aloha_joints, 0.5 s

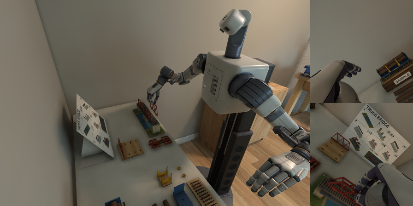R joints 4 51 -10 142 41 -86 31, 399 -233 207, -1 1 -100, 96 26 0, 1, tips 15 38 124, 21 54 124, 4 53 123, -10 40 66, -22 39 59. L joints -49 5 89 142 94 -56 -26, 208 498 328, 56 14 -82, -79 -21 -58, 96, tips 15 12 123, 21 -106 124, 4 -106 125, -13 -107 122, -28 -104 102. Torso joints 780. Base. Camera 567 729 778, -16 -85 -51, -98 18 1
[-0.857, 0.089, 1.556, 2.484, 1.642, -0.984, -0.445, 1.00, 0.015, 0.012, 0.123, 0.021, -0.106, 0.124, 0.004, -0.106, 0.125, -0.013, -0.107, 0.122, -0.028, -0.104, 0.102, 0.074, 0.886, -0.181, 2.482, 0.709, -1.499, 0.538, 0.01, 0.015, 0.038, 0.124, 0.021, 0.054, 0.124, 0.004, 0.053, 0.123, -0.010, 0.040, 0.066, -0.022, 0.039, 0.059, 0.780, 0.000, 0.000, 0.000]

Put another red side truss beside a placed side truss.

[-0.857, 0.089, 1.556, 2.484, 1.640, -0.984, -0.445, 1.00, 0.015, 0.012, 0.123, 0.021, -0.106, 0.124, 0.004, -0.106, 0.125, -0.013, -0.107, 0.122, -0.028, -0.104, 0.102, -0.074, 0.888, -0.177, 2.445, 0.618, -1.362, 0.504, 0.00, 0.015, 0.043, 0.123, 0.020, 0.051, 0.123, 0.005, 0.052, 0.121, -0.010, 0.040, 0.066, -0.021, 0.039, 0.059, 0.780, 0.000, 0.000, 0.000]
